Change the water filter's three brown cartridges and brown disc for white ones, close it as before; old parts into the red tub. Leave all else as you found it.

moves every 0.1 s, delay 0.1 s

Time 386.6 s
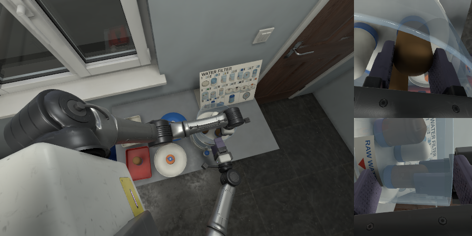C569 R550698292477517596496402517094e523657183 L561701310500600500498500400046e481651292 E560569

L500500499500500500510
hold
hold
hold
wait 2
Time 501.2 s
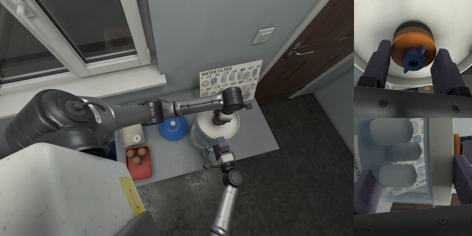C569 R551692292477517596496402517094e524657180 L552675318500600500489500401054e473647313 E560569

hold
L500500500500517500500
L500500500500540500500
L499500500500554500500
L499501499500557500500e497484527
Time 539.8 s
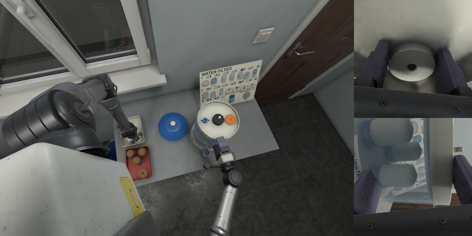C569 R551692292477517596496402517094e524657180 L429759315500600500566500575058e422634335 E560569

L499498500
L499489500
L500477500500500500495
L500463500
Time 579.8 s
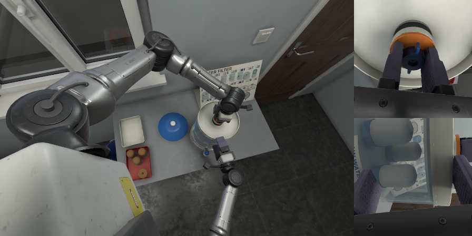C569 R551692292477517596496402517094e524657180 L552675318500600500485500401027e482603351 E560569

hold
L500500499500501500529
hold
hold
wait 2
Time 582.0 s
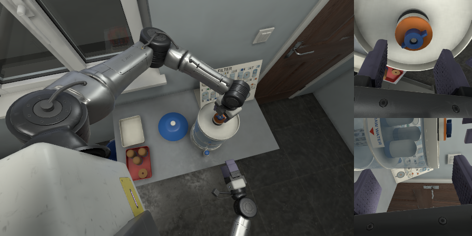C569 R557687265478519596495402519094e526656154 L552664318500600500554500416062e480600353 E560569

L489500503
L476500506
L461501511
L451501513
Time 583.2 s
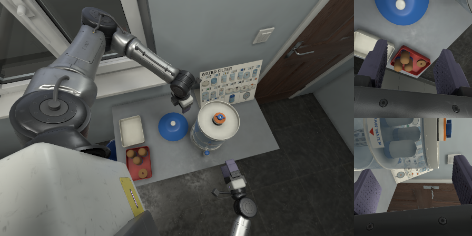C569 R557687265478519596495402519094e526656154 L503669332500600500554500416062e434591363 E560569

L491556503
L492556502
L493556502e514523493
L494556501e515525491
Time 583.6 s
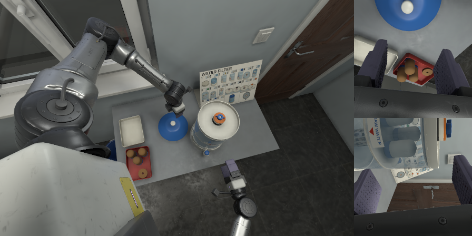C569 R557687265478519596495402519094e526656154 L497692334500600500554500416062e435600361 E560569

L494555502
L493556501
L494556501
L496553501
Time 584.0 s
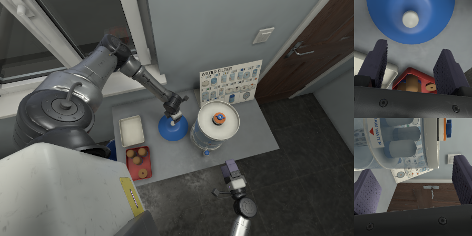C569 R557687265478519596495402519094e526656154 L495716335500600500554500416062e441612356 E560569

L498542501
L499530500
L500515500
hold
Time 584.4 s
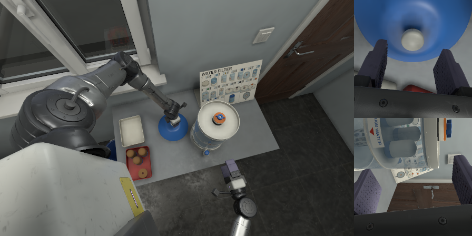C569 R557687265478519596495402519094e526656154 L493735335500600500554500416062e447623349 E560569

hold
hold
hold
hold
L501500501
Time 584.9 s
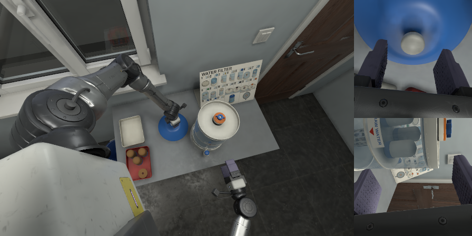C569 R557687265478519596495402519094e526656154 L493736335500600500554500416062e447623348 E560569

hold
hold
hold
L499510500
L499520499
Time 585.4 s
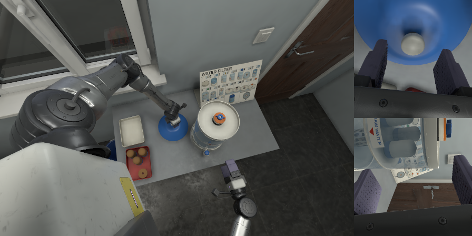C569 R557687265478519596495402519094e526656154 L494736335500600500554500416062e448623348 E560569

L499525498
L500523499
L500514501
L500505500
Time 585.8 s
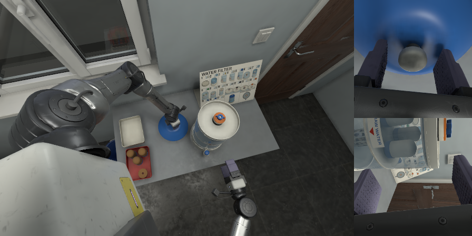C569 R557687265478519596495402519094e526656154 L493745335500600500554500416062e451629343 E560569

hold
L500500500500500500460
hold
hold
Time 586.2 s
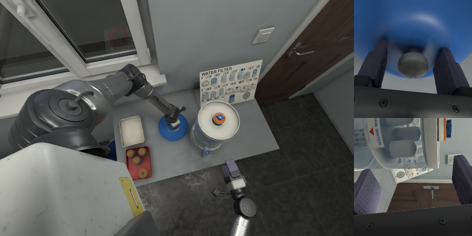C569 R557687265478519596495402519094e526656154 L493747335500600500554500416062e452630342 E560569

hold
hold
hold
hold
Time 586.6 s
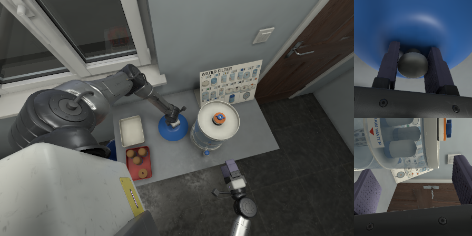C569 R557687265478519596495402519094e526656154 L493747335500600500554500416033e452630342 E560569

hold
L500498500
L500489500
L500478500
L500464501
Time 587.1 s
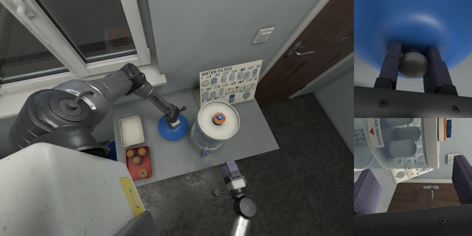C569 R557687265478519596495402519094e526656154 L493745334500600500554500416031e451629343 E560569

L501452501
L501446500
L502446500
L502446499
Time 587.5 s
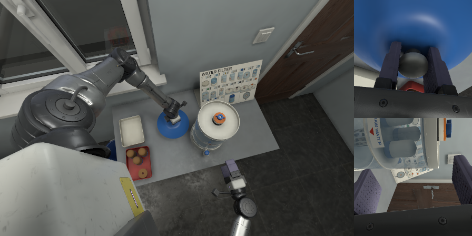C569 R557687265478519596495402518094e526656154 L494726335500600500554500416031e444617352 E560569

L501446499
L501446500
L502447500
L502446500
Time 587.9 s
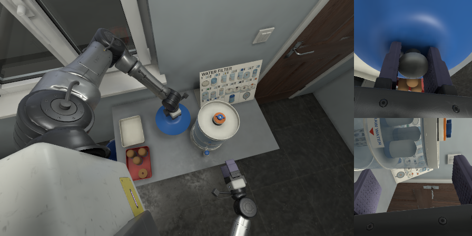C569 R557687265478519596495402518094e526656154 L494703334501600500554500416031e436604359 E560569

L502446500
L502447500
L502447499
L503447499
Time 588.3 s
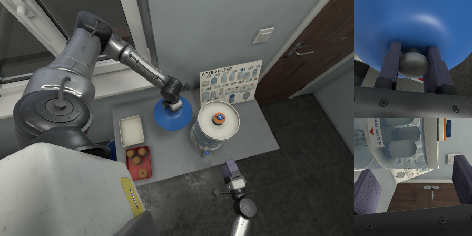C569 R557687265478519596495402519094e526656154 L495679334500600500554500416031e429593362 E560569

L506448498
L519457495e510487505
L533468492
L545482488
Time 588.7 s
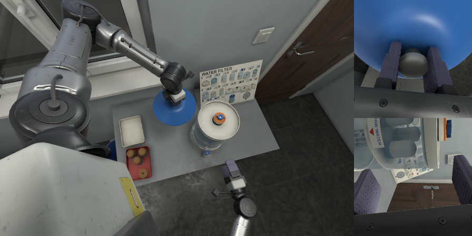C569 R557687265478519596496402518094e526656154 L499658333500600500554500416031e428585364 E560569

L551493486
L553499486
L553500486
L552500486
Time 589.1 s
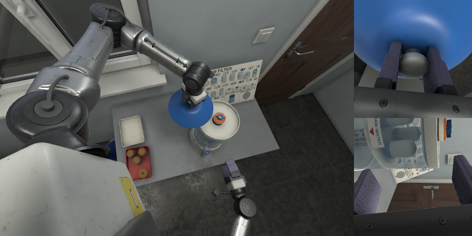C569 R557687265478519596495402519094e526656154 L519653327500600500554500416031e448590364 E560569

L552500486
L552501486
L548503487
L536512490
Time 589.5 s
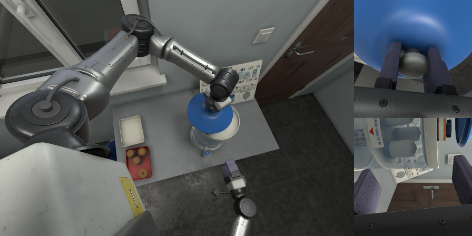C569 R557687265478519596495402519094e526656154 L541653321500600500554500416031e470595359 E560569

L522521495
L509526498
L502523500
L499514501
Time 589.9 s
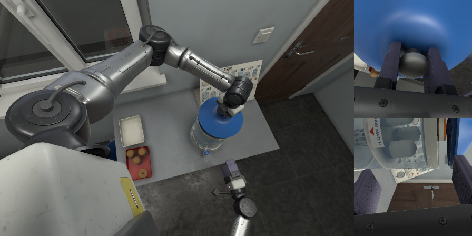C569 R557687265478519596495402519094e526656154 L553661318500600500554500416031e481599353 E560569

hold
hold
L500499500
L500500500
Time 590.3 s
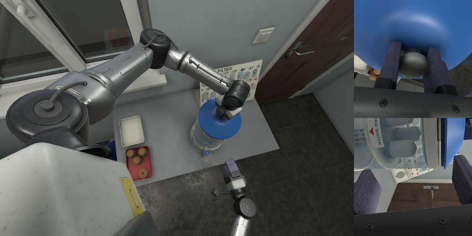C569 R557687265478519596495402519094e526656154 L552665318500600500554500416031e480601353 E560569

L500503500
L501507500
L501509500
L500508500
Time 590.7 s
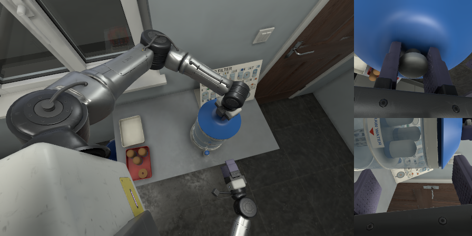C569 R557687265478519596495402519094e526656154 L553667318500600500554500416031e481602352 E560569

hold
L500501500
hold
hold
L500502500500500500529
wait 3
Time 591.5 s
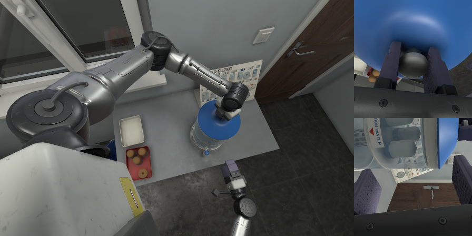C569 R557687265478519596495402519094e526656154 L553668318500600500554500416031e481603352 E560569

hold
L500500500
hold
hold
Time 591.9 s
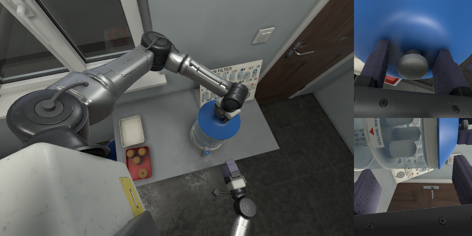C569 R557687265478519596495402519094e526656154 L553669318500600500554500416060e481603352 E560569

L500494500500500500520
L500484500
L497471503e498483508
L492460508
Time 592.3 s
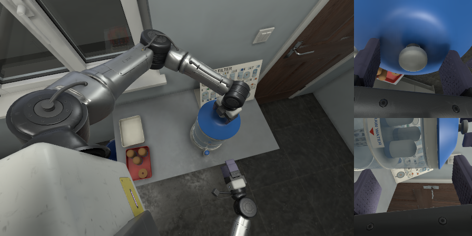C569 R557687265478519596495402519094e526656154 L553664318500600500554500416080e480602353 E560569

L483463518
L472477529
L464489536
L462493538
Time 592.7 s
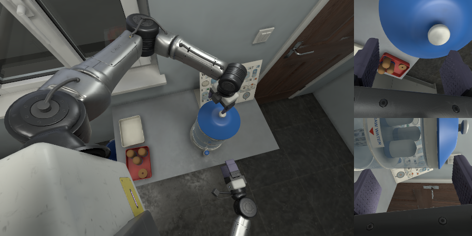C569 R557687265478519596495402519094e526656154 L544651328501600500554500416080e472593359 E560569

L467495534
L474497526
L484498515
L494499506
